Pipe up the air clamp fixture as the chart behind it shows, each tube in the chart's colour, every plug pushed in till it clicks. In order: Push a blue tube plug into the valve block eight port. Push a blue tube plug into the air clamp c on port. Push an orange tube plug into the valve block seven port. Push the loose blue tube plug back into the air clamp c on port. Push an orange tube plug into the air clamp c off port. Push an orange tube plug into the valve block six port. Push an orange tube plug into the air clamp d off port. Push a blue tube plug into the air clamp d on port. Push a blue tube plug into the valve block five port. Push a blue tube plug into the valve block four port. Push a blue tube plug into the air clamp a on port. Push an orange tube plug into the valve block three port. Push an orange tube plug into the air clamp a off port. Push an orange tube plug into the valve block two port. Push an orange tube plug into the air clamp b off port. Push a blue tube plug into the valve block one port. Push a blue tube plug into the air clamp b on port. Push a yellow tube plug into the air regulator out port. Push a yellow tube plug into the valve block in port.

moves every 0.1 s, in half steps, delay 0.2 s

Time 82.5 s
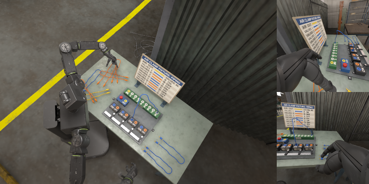C564 R519841269473582551589500546014t512520605i513558605m505536563r491534556l482533550e438819227 L473841474497582443400500505059t512510603i513413605m505463562r492466555l482467550e383793476

L492626549488508500500t500489500i500506499
L491650550486510501500t500488500i500507499
L490662548487512502500t500487500i500511500
L490668540487512502500t500489500i500512500
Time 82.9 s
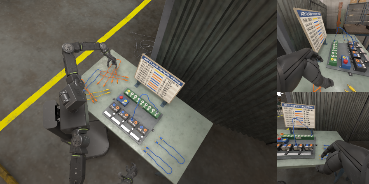C564 R519841268473582551589500546014t512520605i513558605m505536563r491534556l482533550e438819227 L472853480496579439400500507038t513496604i513426605m505463562r492466555l482467550e388799479

L491666530487512502500t500498500i500506500
L493652519489510503500t501491498i501510498m500500499r500500499l500500499
L494632510492508502500t500501500i500502500m500500501r499500500l501500500
L495604504493506503500t500497500i500503500m500500501
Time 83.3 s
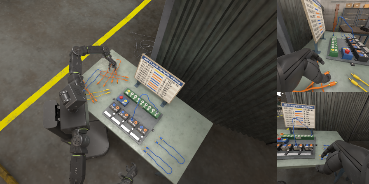C564 R519841269473582551589500546014t512520605i513558605m505536563r491534556l482533550e438819227 L471876486492574433401501513020t513483605i513437605m505463562r492466555l482467550e400815483

L496578502495506501500t501489498i501511498m500500499r500500499l500500499
L497546501t500499500i500501500m501500500r501500500l500500501
L498522499t500492498i500508498m500500499l500500499
Lt499505501i499495501m500500501r500500501l500500501
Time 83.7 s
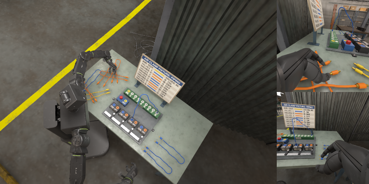C564 R519841269473582551589500546014t512520605i513558605m505536563r491534556l482533550e438819227 L470899489487569429402500518012t513478604i513444605m505463562r491466555l482467550e411830481

hold
L498500499
hold
L499502495
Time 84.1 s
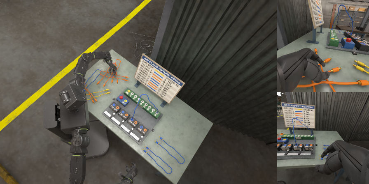C564 R519841269473582551589500546014t512520605i513558605m505536563r491534556l482533550e438819227 L470902488486569429402500519011t513477604i513445605m505463562r492466556l482467550e413832480

L500504484
L500508469
L500514453e474494501
L498520445e472500500
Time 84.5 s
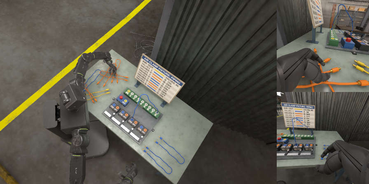C564 R519841269473582551589500546014t512520605i513558605m505536563r491534556l482533550e438819227 L470902487486569429402500519014t512480604i513443605m505463562r492466556l482467550e413832480

L499530443e479508497
L501534456e485516494
L500536472502500501500e495524492
L498530487
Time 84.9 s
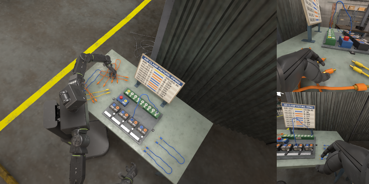C564 R519841269473582551589500546014t512520605i513558605m505536563r491534556l482533550e438819227 L470905480486569429402500519014t512480604i513443605m505463562r492466556l482467550e409832481

hold
hold
hold
hold
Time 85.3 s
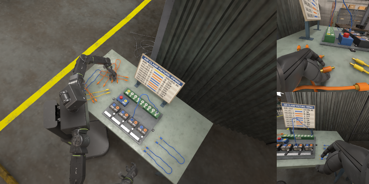C564 R519841269473582551589500546014t512520605i513558605m505536563r491534556l482533550e438819227 L471911476486570430402499519014t512480604i513443605m505463562r492466556l482467550e408835480

L500504500498500499500
L500506500t500497500i500501500
L498506499t500495500i500504500
Lt500495500e496510495
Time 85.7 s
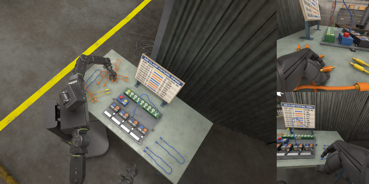C564 R519841269473582551589500546014t512520605i513558605m505536563r491534556l482533550e438819227 L471911476486570430402500519014t512480604i513443605m505463562r492466556l482467550e409836479

Lt500496500i500504500
Lt500496500i500504500
Lt500496500i500504500
Lt500496500i500504500
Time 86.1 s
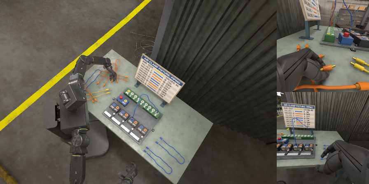C564 R519841269473582551589500546014t512520605i513558605m505536563r491534556l482533550e438819227 L471912476486570430402500519006t513474604i513447605m505463562r492466556l482467550e408837479

Lt501496499i501504499
Lt502484495i503515495m500500498r500500498l500500499
Lt503475489i505524489m500500497l500500498
Lt503472487i505527486r500500497
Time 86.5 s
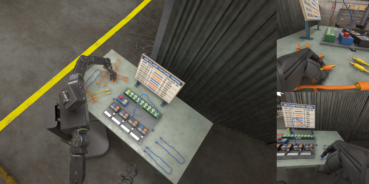C564 R519841269473582551589500546014t512520605i513558605m505536563r491534556l482533550e438818227 L471912476486570430402500519003t513472605i513449605m505463562r492466556l482467550e408837479

Lm500500497l500500498
L497500501r500500498l500500498
L497496501m500500497r500500498
L497492501r500500498l500500498
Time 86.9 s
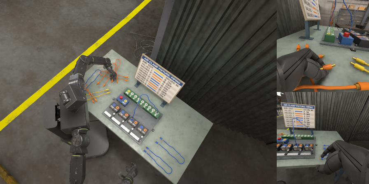C564 R519841269473582551589500546014t512520605i513558605m505536563r491534556l482533550e438819227 L471912476486570430402500520001t513470604i513451605m505463559r492466553l482467547e408837479

hold
Lm500500498r500500498l500499498
hold
hold
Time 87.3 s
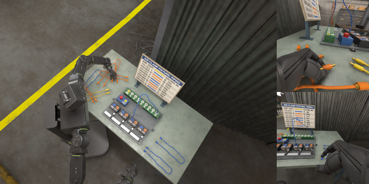C564 R519841269473582551589500546014t512520605i513558605m505536563r491534556l482533550e438819227 L471911476486569429402500519001t513470604i513451605m505463556r492467550l482467545e408837479

Lm500500498r500499498l500499499
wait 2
L498502499
L498504499i505526487m500499499r499499500l500500499e498512496
L498504499t502481492i503519492m500500501r499500501l500500501
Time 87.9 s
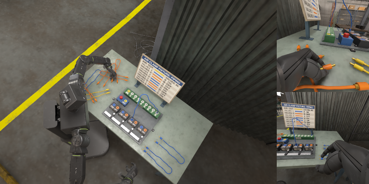C564 R519841269473582551589500546014t512520605i513558605m505536563r491534556l482533550e438819227 L471911476486569429402500519001t513470604i513451605m506463554r492466548l482465544e408837479

Lt501495498i501505498m500502503r500501503l501502503
Lt500505500i498496500m500501506r500501506l500501504
Lt500506500i495493500m500500505l500502505
Lt500506500i497494500m500500505r500500503l500501505
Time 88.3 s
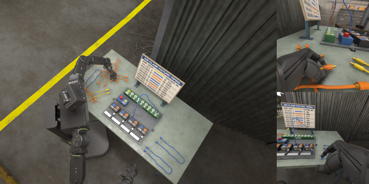C564 R519841269473582551589500546014t512520605i513558605m505536563r491534556l482533550e438819227 L471912476486569429402500519001t512471604i518451605m506463555r492466549l482465545e408838478

Lt500503500m500500504r500500502l500501504
Li499500500m500500502l500500503
Li500501500m500499501r500500501
L498500499
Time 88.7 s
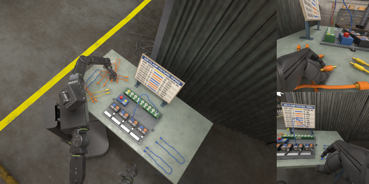C564 R519841269473582551589500546014t512520605i513558605m505536563r491534556l482533550e438819227 L470911476486570429402500519011t512477604i512444605m506464561r492467554l482468550e408838479

L498498499
hold
hold
hold
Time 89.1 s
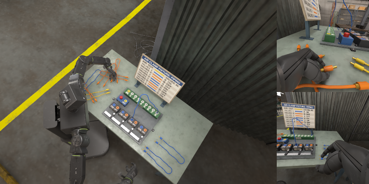C564 R519841269473582551589500546014t512520605i513558605m505536563r491534556l482533550e438819227 L470911476486570430402500519011t513477604i512445605m506463562r492467555l482468551e407838479

hold
hold
Ll500499500
L498502496t500498500i500503500e495508497
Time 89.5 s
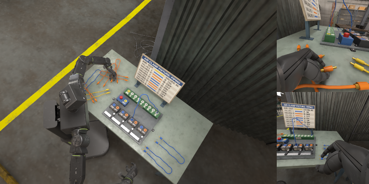C564 R519841269473582551589500546014t512520605i513558605m505536563r491534556l482533550e438819227 L470911476486570429402500519011t513477604i512445605m506463562r492467555l482468551e407838479

L496502495t500496500i501505500e491510495
Li501505500
Lt500496500i501505500
L497500498t500497500i500505500
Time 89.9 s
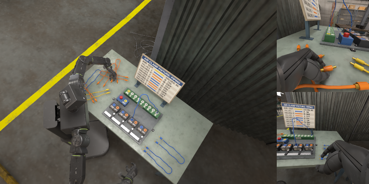C564 R519841269473582551589500546014t512520605i513558605m505536563r491534556l482533550e438819227 L470911476486570430402500519008t513476604i513447605m506463562r492467555l482467550e407839478

L497496498t500497499i500505498
L497494498t502485495i503516494m500500498r500499498l500500498
L497494498t503475490i505525488m500500497r500500497
Lt503472488i505527486
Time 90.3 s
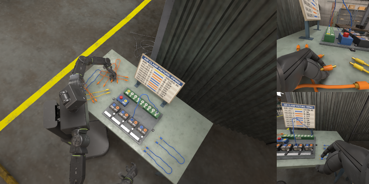C564 R519841269473582551589500546014t512520605i513558605m505536563r491534556l482533550e438819227 L470911476486570430402500519004t512474604i513451606m506463562r492467555l482467550e406839478

Lm500500497r500500498l500500498
Lr500500498
Lm500500497r500500498l501500498
Lt504472488i505526486r500500498l501500498
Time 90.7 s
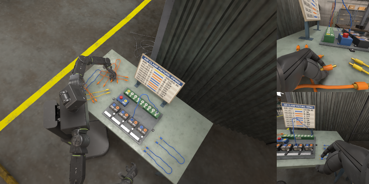C564 R519841269473582551589500546014t512520605i513558605m505536563r491534556l482533550e438819227 L470911476486569429402500519002t512472604i514453605m506463559r492466552l482467548e406838478

hold
Lm500500498r500500498l500500498
hold
L498502499
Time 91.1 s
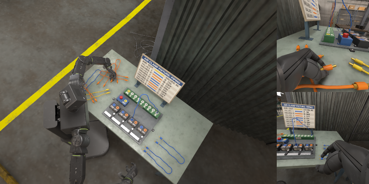C564 R519841269473582551589500546014t512520605i513558605m505536563r491534556l482533550e438819227 L470911476486569429402500519001t512472604i514453605m506463556r492466550l483466546e406838478

L498504499t504472487m500500498r500499499l500500499
L498504499t503477490i504522489m499500500r500499500
Lt501491497i501508497m500501504r500500502l500500501
Lt500502500i499495500m500502505r500500505l500501505
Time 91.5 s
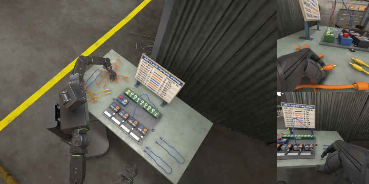C564 R519841269473582551589500546014t512520605i513558605m505536563r491534556l482533550e438819227 L470911476486569429402500519001t512472604i514453605m506463554r492466549l482466544e406839478

Lt500505500i499492500m500500506
Li499492500r500500503l500500504
Lm500499503r500500502l500500504
Li500499500
